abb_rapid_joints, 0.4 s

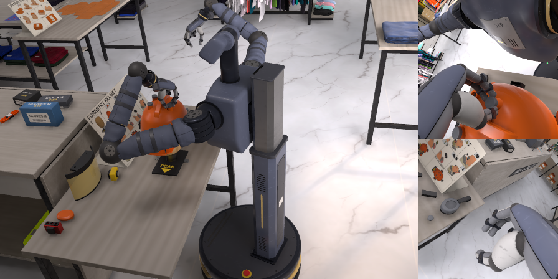R joints 98 74 -65 79 106 -91 -30, 510 -459 328, 0 0 -100, 76 64 0, 33, tips 15 23 124, 24 70 125, 7 71 125, -10 40 66, -21 40 59. L joints 77 43 -30 130 129 -95 -20, 274 123 327, 10 -8 -99, 43 90 -3, 14, tips 14 -30 124, 24 -59 125, 6 -61 123, -11 -43 56, -22 -42 51. Torso joints 594. Base. Camera -664 1247 1163, 46 -67 -58, -86 -50 -9
T_ROB_R: MoveAbsJ [97.6,73.6,-64.7,78.7,106.0,-91.0,-29.8], vmax, fine, tool0;
T_ROB_R: g_MoveTo 32.7;
T_ROB_R: Set_thumb [15.4,22.8,124.4];
T_ROB_R: Set_index [24.1,70.4,125.0];
T_ROB_R: Set_middle [6.5,70.7,124.8];
T_ROB_R: Set_ring [-10.2,40.1,65.8];
T_ROB_R: Set_little [-21.2,39.5,59.4];
T_ROB_L: MoveAbsJ [77.2,43.1,-29.7,130.3,128.6,-95.2,-19.8], vmax, fine, tool0;
T_ROB_L: g_MoveTo 14.2;
T_ROB_L: Set_thumb [14.2,-30.5,124.0];
T_ROB_L: Set_index [23.5,-58.8,125.0];
T_ROB_L: Set_middle [5.6,-60.6,123.4];
T_ROB_L: Set_ring [-10.6,-42.8,55.7];
T_ROB_L: Set_little [-22.0,-41.7,51.0];
Set_torso [594.0];
Set_base [0.0,0.0,0.0];

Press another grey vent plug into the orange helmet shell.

T_ROB_R: MoveAbsJ [97.7,73.3,-64.7,78.4,105.8,-91.1,-29.7], vmax, fine, tool0;
T_ROB_R: g_MoveTo 32.4;
T_ROB_R: Set_thumb [15.5,22.5,124.4];
T_ROB_R: Set_ring [-10.2,40.0,65.8];
T_ROB_R: Set_little [-20.9,39.6,59.5];
T_ROB_L: MoveAbsJ [76.8,41.6,-32.9,127.2,129.8,-97.0,-18.4], vmax, fine, tool0;
T_ROB_L: g_MoveTo 0.1;
T_ROB_L: Set_thumb [17.5,-54.1,115.4];
T_ROB_L: Set_index [21.5,-47.7,121.1];
T_ROB_L: Set_middle [5.5,-51.7,120.6];
T_ROB_L: Set_ring [-10.8,-43.1,55.3];
T_ROB_L: Set_little [-21.6,-41.7,51.1];
